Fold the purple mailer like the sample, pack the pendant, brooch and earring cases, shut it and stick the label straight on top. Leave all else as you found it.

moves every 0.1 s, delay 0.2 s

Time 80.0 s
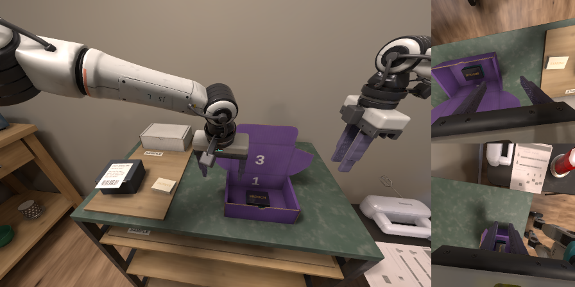C535 R588577332500600500488500401029e615514262 L501594340505596526402501518097e426507299

L442499513500504501500
L442500514500504501500
L447500514500503500500
L453500513500502500500e470508483
L464500510500502501500
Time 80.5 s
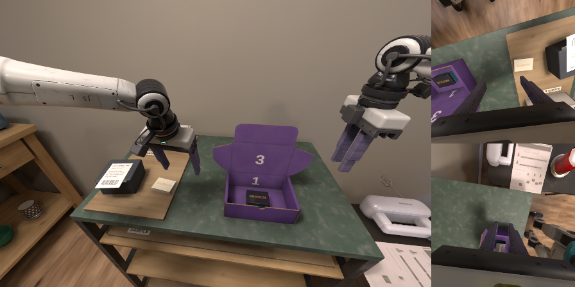C535 R588577332500600500488500401029e615514262 L466594347507596525403501525097e401512290

L475500507500502501500
L487501504
L496501501
L500500500
hold
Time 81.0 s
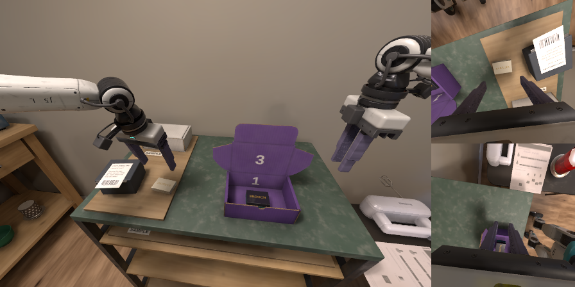C535 R588577332500600500488500401029e615514262 L455594351508597525404500528097e394515285

hold
hold
L500514500
L500530499500499500500e499515506
L499542499e498523508
L498545500
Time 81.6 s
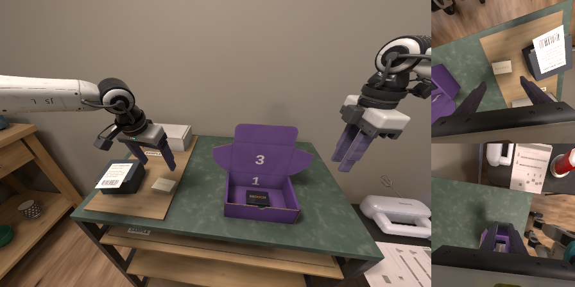C535 R588577332500600500488500401029e615514262 L454598351507597525404500528097e394518287

L499538499
L500527499
L500517499
L500509500
L499504500
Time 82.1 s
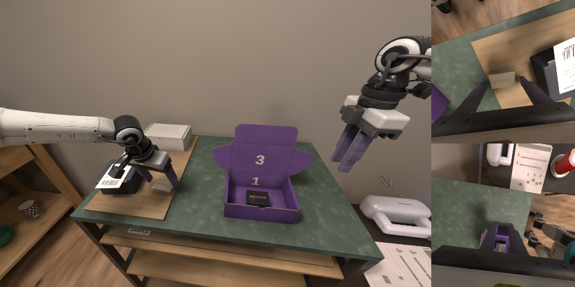C535 R588577332500600500488500401029e615514262 L454618350507597525404500527097e394526290

hold
L500500500
L501500500500500500472
hold
hold
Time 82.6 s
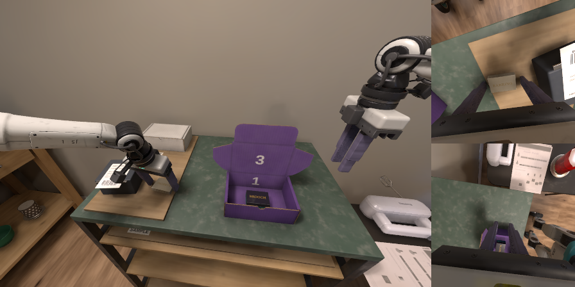C535 R588577332500600500488500401029e615514262 L454619350507597525404500527097e394527290

hold
hold
hold
hold
hold
L500485500500500500495
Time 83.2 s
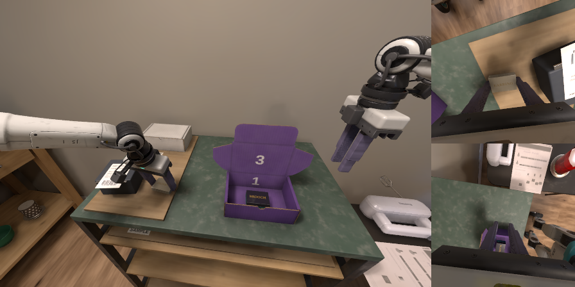C535 R588577332500600500488500401029e615514262 L454619350507597525404500527072e394527290

L500468500
L502453500500499500500
L507447498500498500500
L525457494500497500500
L544473489499497501500
